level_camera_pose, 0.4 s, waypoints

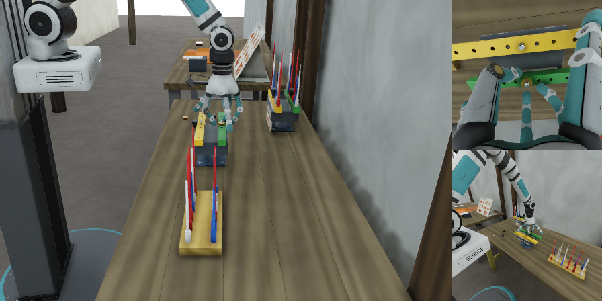R -6 425 1153, 1 100 -2, 87 0 50, 39, tips 0 -28 146, 110 -36 132, 16 22 147, -16 22 146, -112 -36 130. Base. Camera 561, 1 42 91, 100 -2 0
R499606538501600498587500550039t500500500i500500500m500500500r500500500l500500500 B500500500

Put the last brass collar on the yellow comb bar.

R499605538501600498587500550039i503499497
